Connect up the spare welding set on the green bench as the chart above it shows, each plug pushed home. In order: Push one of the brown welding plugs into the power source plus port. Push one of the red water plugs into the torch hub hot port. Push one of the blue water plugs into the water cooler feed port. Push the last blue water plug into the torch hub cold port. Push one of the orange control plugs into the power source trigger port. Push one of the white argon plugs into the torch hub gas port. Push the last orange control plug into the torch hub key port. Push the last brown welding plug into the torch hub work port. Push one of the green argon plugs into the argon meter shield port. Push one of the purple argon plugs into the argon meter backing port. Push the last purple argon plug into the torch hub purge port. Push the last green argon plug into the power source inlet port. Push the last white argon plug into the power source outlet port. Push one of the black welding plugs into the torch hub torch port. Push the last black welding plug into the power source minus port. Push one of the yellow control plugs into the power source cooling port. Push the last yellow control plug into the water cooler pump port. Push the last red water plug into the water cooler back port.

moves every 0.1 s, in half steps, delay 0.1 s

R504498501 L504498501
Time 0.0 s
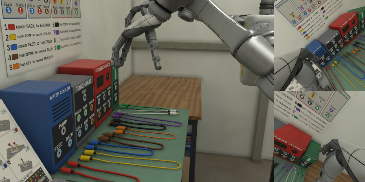C516 R502516597500600500407500538104t509490633i525612635m507613635r489613631e576493653 L501535443500600500593500462103t509510633i525388635m507387635r489387631e582534389

B500496502
B500485507
B500470515
B500456522
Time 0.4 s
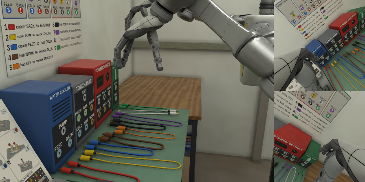C516 R502516598501600500407500536104t509490633i525612635m507613635r489613631e576493658 L505536444501600501593500464103t509510633i525388635m506387635r489387631e588534394

B500446526
B500440529
B500439530
B500443528
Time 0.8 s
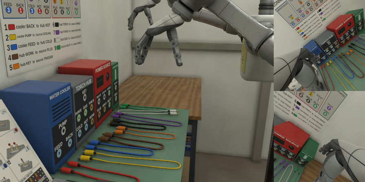C516 R506516611500600500404500528104t509490633i525612635m507613635r489613631e574494674 L522534458500600500596500472103t509510633i525388635m507387635r489387631e608534412

B500451524
B500462519
B500476512
B500490505
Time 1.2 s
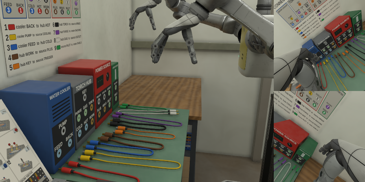C516 R508516619500600500403500523104t509490633i525612635m507613635r489613631e572493684 L532534466500600500597500477103t509510633i525388635m507387635r489387631e621535425

hold
hold
hold
hold
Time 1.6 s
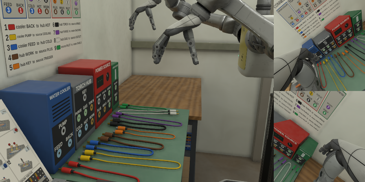C516 R507516617501600500403500522104t509490633i525612635m507613635r489613631e572493685 L532535465501600501597500478103t509510633i525388635m507387635r489387631e621535425

hold
hold
L502498500
hold
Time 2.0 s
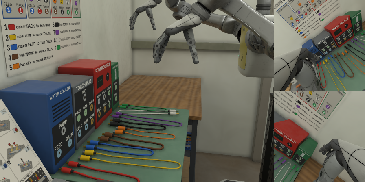C516 R508516618500600500403500522104t509490633i525612635m507613635r489613631e572493685 L532535466500600500597500477103t509510633i525388635m507387635r489387631e621534425

hold
hold
Li499500500m500503500
Li497500500m499521497r499514501
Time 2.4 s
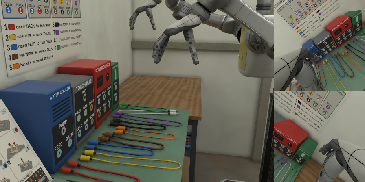C516 R508516618500600500403500522104t509490633i525612635m507613635r489613631e572493685 L532535465500600500597500478103t509510633i525388635m506388635r489387631e621534425

Li494500500m499551481r499542493
Li493500500m500558455r500565465
Lm501539452r501551445
Lm501514467r502525454
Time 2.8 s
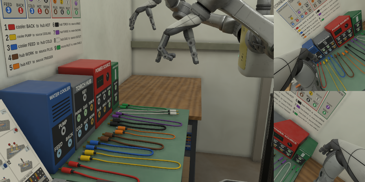C516 R508516618500600500403500522104t509490633i525612635m507613635r489613631e572493685 L532535465500600500597500478074t509510633i517388635m506450594r488453598e621534425

hold
Lm500501496r501501493
Lt500497501i499501500r500499495
L492514511504490499500t501494501i499504501
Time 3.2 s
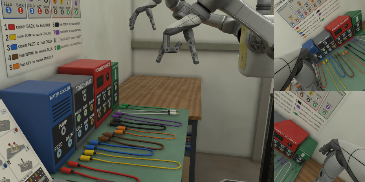C516 R508516618500600500403500522104t509490633i525612635m507613635r489613631e572493685 L532535466500600501598500478070t509509633i516392635m506453581r489457573e621534425

L475538524510478499500t501491500i499507500
L466554533514468498500t502490500i500508500
L463558536514466500500t501490500i500507499
L465558535514466502500t501490500i500507499
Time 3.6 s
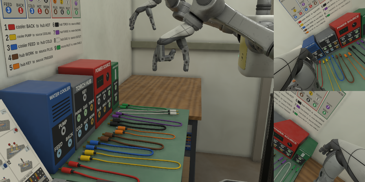C516 R508516618500600500403500522104t509490633i525612635m507613635r489613631e572493685 L524547472501599510600499500052t511496634i516402636m506453581r489456572e619534426

L465556535515466504500t502490500i500509500
L467556535515466504500t502490500i500510500
L465558537515466504500t501490500i500511500
L465558537515466506500t501490500i500511500
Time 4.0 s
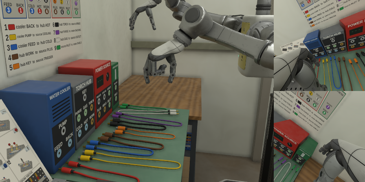C516 R508516618500600500403500522104t509490633i525612635m507613635r489613631e572493685 L517557479497598519598499522036t513485634i516413635m506453581r489456572e615535426

L465558535515466506500t501491500i500511500
L467558535515466506500t501493500i500511500
L467558535513466508500t501493500i500506500
L467558535513466508500t501493500i500506500
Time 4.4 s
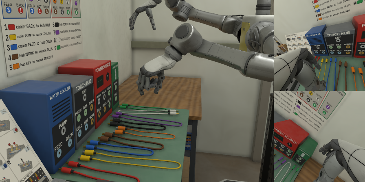C516 R508516618500600500403500522104t509490633i525612635m507613635r489613631e572493685 L508571487486595527588499547018t514474634i516425636m507453580r489456572e607541429

L467558537513466508500t500497499i501507499m500500499r500500499
L467558537514466510500t500501500i500501500m500499500
L467558539512466510500t500499500i500501500
L467556539512466510500t500495499i500506499
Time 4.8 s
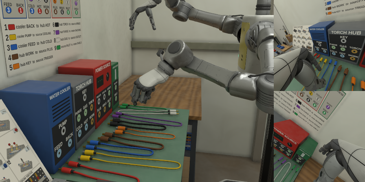C516 R508516618500600500403500522104t509490633i525612635m507613635r489613631e572493685 L501582493475592531576498565016t515473634i517428635m507453580r489456571e598558437

L467556539510466511500t502480495i503521494m500500497r500500498
L467558539510468513500t500500501i499499500m500501500r500500501
L467558539510468513500t499504502m500500501e469576567
L469560539510466513500i498488503e470570571
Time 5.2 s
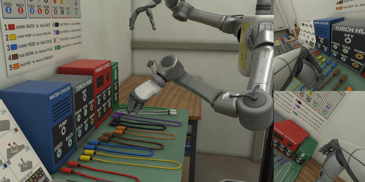C516 R508516618500600500403500522104t509490633i525612635m507613635r489613631e572493685 L492596502459586530556498583009t515468634i516431635m507453580r489456571e592575450

L467558539508466513500e471566577
L467558539508466513500e473562581
L467556539506466513500e476556582
L478540529503476510500
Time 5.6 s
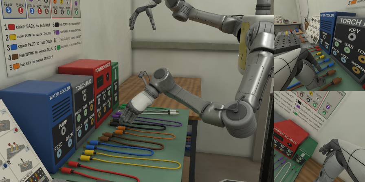C516 R508516618500600500403500522104t509490633i525612635m507613635r489613631e572493685 L485607509447581524537497593012t515470635i517430635m507452581r489456572e586588466

hold
L502502502500498502500
hold
L502498500
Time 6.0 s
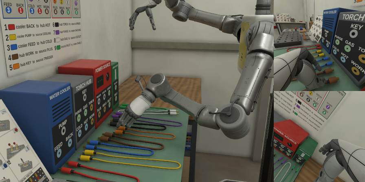C516 R508516618500600500403500522104t509490633i525612635m507613635r489613631e572493685 L483610510444580521532497595012t515470635i517430635m507452581r489456572e586590469

L485510508
L464526519500498500500
L453538525
L453542523500498500500e467504537
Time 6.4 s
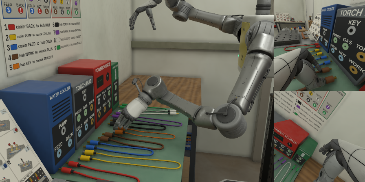C516 R508516618500600500403500522104t509490633i525612635m507613635r489613631e572493685 L475616514444580521531497595012t515470635i517430635m507452581r489456572e582591475

L466544517e476502530
L479540509e487506524
L491534505e496506517
L498522502e497506510
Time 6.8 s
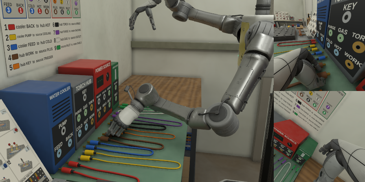C516 R508516618500600500403500522104t509490633i525612635m507613635r489613631e572493685 L471624516444580521531497595012t515470635i517430635m507452581r489456572e579592479

L502510500e499502504
hold
hold
Lt500498500i499500500
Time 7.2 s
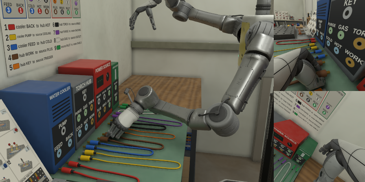C516 R508516618500600500403500522104t509490633i525612635m507613635r489613631e572493685 L471625516444580521531497595011t515469634i517430635m507452581r489456572e579593479

Lt501495500i500504500
Lt501494500
Lt501494500i500505500
L502504500t501489497i501510497m500500499r500500499
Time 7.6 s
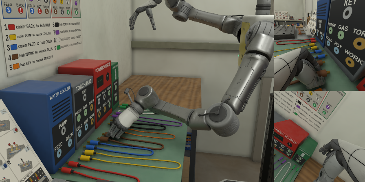C516 R508516618500600500403500522104t509490633i525612635m507613635r489613631e572493685 L471625516444580521531497595008t516467635i516432636m507453581r489456572e579593479

Lt503474490i505525490m500500496r500500497
Lt505460481i508537481
Lt505459479i506537480m500500497r500500497
Lt505459479i505538479m500500497r500500497
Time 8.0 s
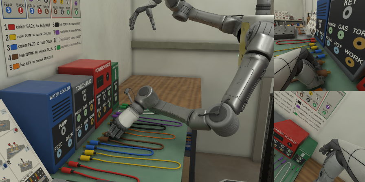C516 R508516618500600500403500522104t509490633i525612635m507613635r489613631e572493685 L471625516444580521531497595005t516465634i517434635m507452577r489456568e579593479

Lt505460480m500500497r500500497
Lt505460480m500500497r500500497
L502500500t505460480m500500497r500499497
L502480502t505460480m500500497r500499497
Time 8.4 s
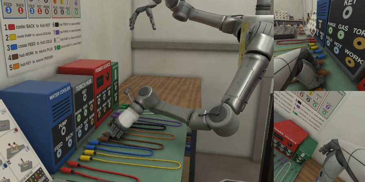C516 R508516618500600500403500522104t509490633i525612635m507613635r489613631e572493685 L471625516444580521531497595005t516464634i517434635m507452573r489456565e579593479

L503450508t505460480m500500497r500499497
L503438538498496500500t504464484i506534483m500500497r500499497
L505448576498492498500t504468486i505531485m500500497e454498559
L507464604497490496500t504464484i506534483m500499497r500499498e448500584
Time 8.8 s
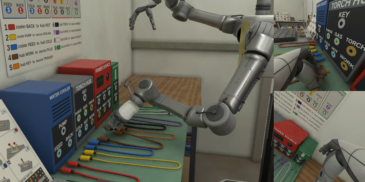C516 R508516618500600500403500522104t509490633i525612635m507613635r489613631e572493685 L471615526444581518528497596005t516465634i518434635m507452569r489454561e574592485

L506472610499488496500t505460481i507538480r500499499e449500596
L494484598499490496500t506460480i507538479e455496593
L476496574t505460480e459488579
L478500542500498498500t506460480e471488551
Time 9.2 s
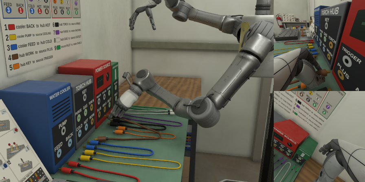C516 R508516618500600500403500522104t509490633i525612635m507613635r489613631e572493685 L469613543445582515522497597005t516465634i517434635m507451567r489454560e565592502

L490500516t506460480
Lt506460480
Lt506460480
Lt506460480
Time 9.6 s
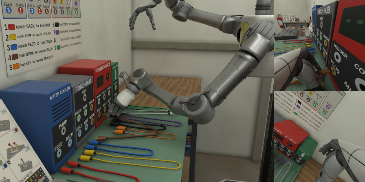C516 R508516618500600500403500522104t509490633i525612635m507613635r489613631e572493685 L468613544445582515522497598005t516465634i517434635m507451567r489454560e564591504

Lt506460480
L502496502t505460480
L504496501t505460480
Lt505460480
Lt505460480
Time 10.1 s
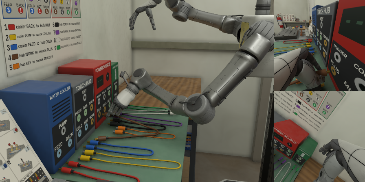C516 R508516618500600500403500522104t509490633i525612635m507613635r489613631e572493685 L468613545445582515522497597005t516465634i517434635m507451567r489454560e564591505

Lt505460480
Lt505460480
Lt505460480
L494498503t505460480
L487498506t505460480
L485498506t505460480
L488498504t505460480
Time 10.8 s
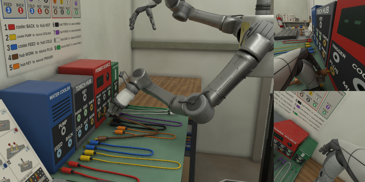C516 R508516618500600500403500522104t509490633i525612635m507613635r489613631e572493685 L465613546445582515522497598005t516465634i517434635m507451567r489454560e563590506

L490496503t505460480
L492496503t505460480
Lt505460480
Lt505460480
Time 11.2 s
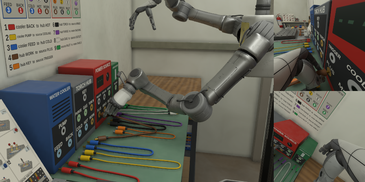C516 R508516618500600500403500522104t509490633i525612635m507613635r489613631e572493685 L464613546445582515522497598005t516464634i517434635m507451567r489454560e562589507

Lt505460480
Lt505460480
Lt505460480
L494498503t505460480
L488498504t505460480
L484496504t505460480
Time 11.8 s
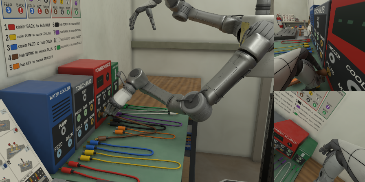C516 R508516618500600500403500522104t509490633i525612635m507613635r489613631e572493685 L463613546445582515522497598005t516464634i517434635m507451567r489454560e561589508

L484498504t505460480
L483498507t505460480
L479498507t505460480
Lt505460480
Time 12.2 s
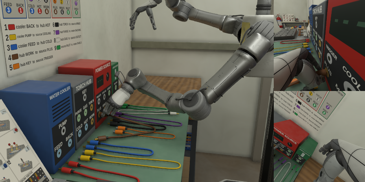C516 R508515618500600500403500522104t509490633i525612635m507613635r489613631e572493685 L461613546445582515522497598005t516465634i517434635m507451567r489454560e560588509

Lt505460480
L494496503500500502500t505460480
L500496500t505460480
L502496500t505460480
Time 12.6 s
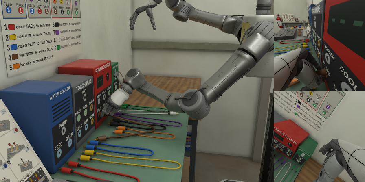C516 R508516618500600500403500522104t509490633i525612635m507613635r489613631e572493685 L461613547445582514522497598005t516464634i517434635m507451567r489454560e560588509

Lt505460480
Lt505460480
Lt505460480
Lt504465484i506533484
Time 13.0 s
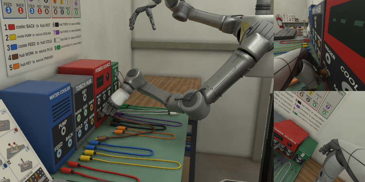C516 R508516618500600500403500522104t509490633i525612635m507613635r489613631e572493685 L461613547445582515522497598005t516465634i517434635m507451567r489454560e560588509

Lt501484495i502515495
Lt500501500i499500500
Li500499500
hold
Lt500500499i500500499
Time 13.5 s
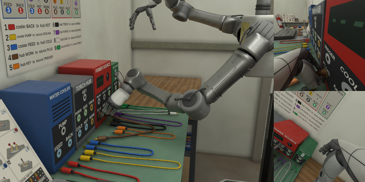C516 R508516618500600500403500522104t509490633i525612635m507613635r489613631e572493685 L460613547445582515522497598009t516467634i517431635m507451567r489454560e560588509

Lt500501500i500499500
Lt499506500i500495500m500500502r500501502
Lt499509500i500491500m500501505r500501506
Lt499506500i500494500m500503506r500501506
Lt500502500i500498500m500502508r500501506
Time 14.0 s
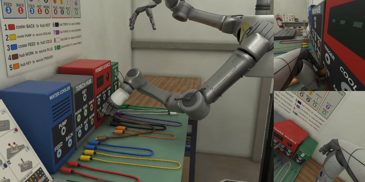C516 R508516618500600500403500522104t509490633i525612635m507613635r489613631e572493685 L460613547445582515522497598019t515474634i517425635m507452571r489455564e560588509

Lt500499500m500500507r500501505
L504496499t501498500i499500500m500499506r500502505
L521474491t501495500i500503500r500501503e500496484
L541450478i500504500e505498465
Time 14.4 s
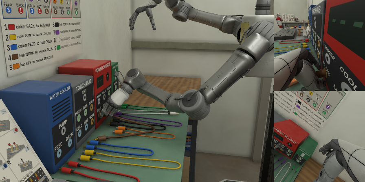C516 R508516618500600500403500522104t509490633i525612635m507613635r489613631e572493685 L461613546445582515522497598018t515473634i516424635m507453579r489457571e560588508

L547452447t501496500i500504500
L538470416500502498500i500504500
L517488394500504498500i500502500
L496496389500504498500t501488497i502512497m500500498r500500498e524488418
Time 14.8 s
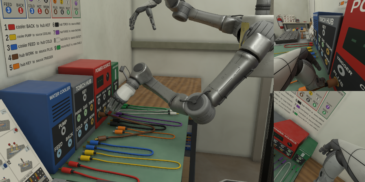C516 R508516618500600500403500522104t509490633i525612635m507613635r489613631e572493685 L469604534445582515523497597011t515469634i516429635m507453580r489457571e566589494

L486498387500504498500t500499500i500501500m499500500r500500501e519480420
L486496387t500494499i500506499r500500499e522478426
L488498389498504500500t499505502i499495502m500500501r500500501e524478432
L488496389498504500500i499498501e523476436
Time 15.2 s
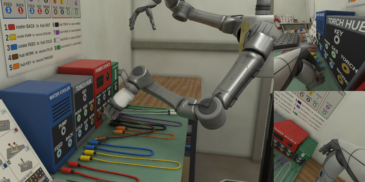C516 R508516618500600500403500522104t509490633i525612635m507613635r489613631e572493685 L466605510447583517526497597003t516463633i517435634m506453580r489457571e571585477

L486496389500504498500t499504501e522474440
L486496389500504498500e520472445
L486498391498504500500e519472449
L488498391498504500500e517470453
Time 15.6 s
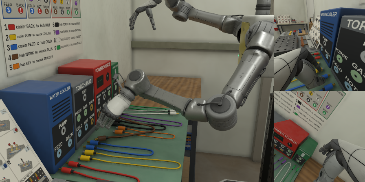C516 R508516618500600500403500522104t509490633i525612635m507613635r489613631e572493685 L463605487448584519529497596008t516467635i516432636m507453580r489457571e576579465

L488496391e514470458
L486496391500502500500e511470464
L489516396500504500500e510478472
L492534404498504500500e510486482
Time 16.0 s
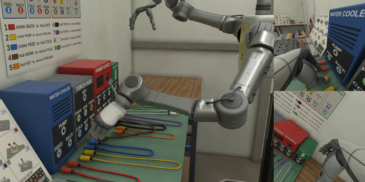C516 R508516618500600500403500522104t509490633i525612635m507613635r489613631e572493685 L459605464449584520531497595008t516467635i516432636m507453580r489457571e580573456

L497530436498502500500
L500512474
hold
hold
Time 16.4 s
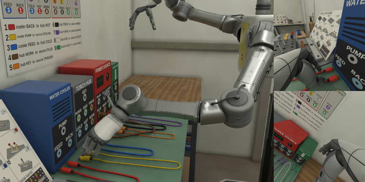C516 R508516618500600500403500522104t509490633i525612635m507613635r489613631e572493685 L458610452450584520533497594008t516467635i516432636m507453580r489457571e581572454

hold
hold
L469520513496500486500
L441540525490500473500
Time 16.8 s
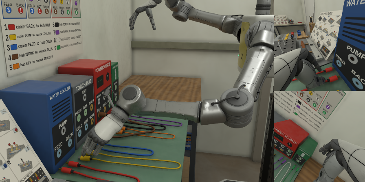C516 R508516618500600500403500522104t509490633i525612635m507613635r489613631e572493685 L458611452450584520533497594009t516467635i516432636m507453580r489457571e578572457

L436548530490502473500
L453548523491500481500
L475540512495500491500
L495528505
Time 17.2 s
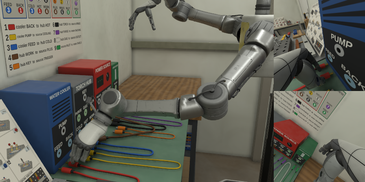C516 R507516618501600500403501522104t509490633i525612635m507613635r489613631e572493685 L447622457466593515533497594009t516467635i516432636m507453580r489457571e562570471

L504514501
hold
Li500499500
Lt500497500i500502500
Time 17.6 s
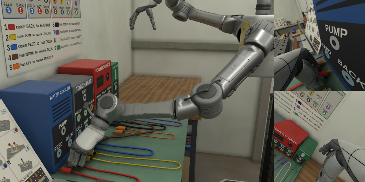C516 R508516618500600500403500522104t509490633i525612635m507613635r489613631e572493685 L447625457466593515533497594009t516467634i516432636m507453580r489457571e562571472

Lt501494500i501505500
hold
Lt500499500
Lt501484495i502515495m500500499r500500499
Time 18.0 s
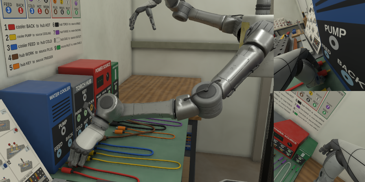C516 R508516618500600500403500522104t509490633i525612635m507613635r489613631e572493685 L446625457466593515533497594005t516465635i517434636m507453580r489457571e562571472

Lt503470487i505529486m500500497r500500497
Lt506459478i508539478m500500496
Lt505460479r500500497
Lt505460479m500500497r500500497
